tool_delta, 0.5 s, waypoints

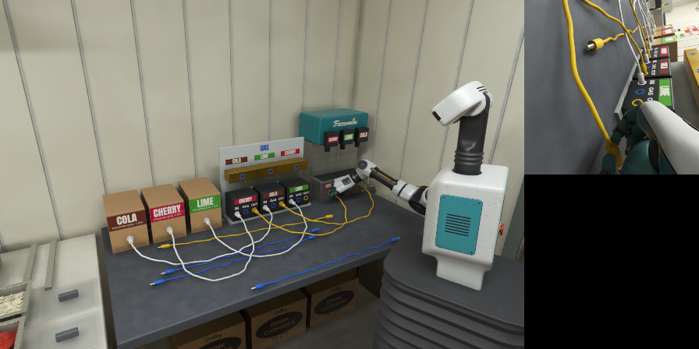R 372 711 1574, -30 79 53, -87 0 -49, 3, tips 19 34 106, 19 59 108, 7 45 62, -11 43 56, -22 42 51. Base. Camera 753, 0 35 94, 100 0 0

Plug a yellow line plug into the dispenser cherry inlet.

R492500507500501499497t501517490i503484490m500501499r500500500l500500500 B500500500
